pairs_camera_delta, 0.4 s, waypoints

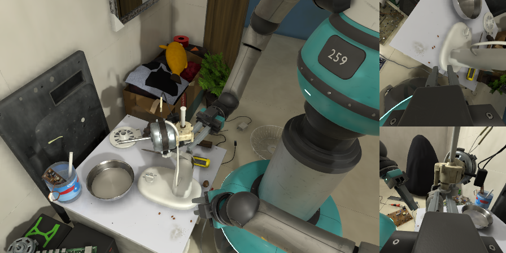R -8 50 724, -60 58 -55, -80 -44 40, 15. L 21 219 703, -38 25 89, -18 -96 20, 20. Camera 752, 6 -71 -70

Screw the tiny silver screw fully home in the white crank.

R: position x=-1 y=+2 z=-2 rotation rx=-0.8 ry=+10.1 rz=+9.9 grip=-13 | L: position x=+0 y=+0 z=+0
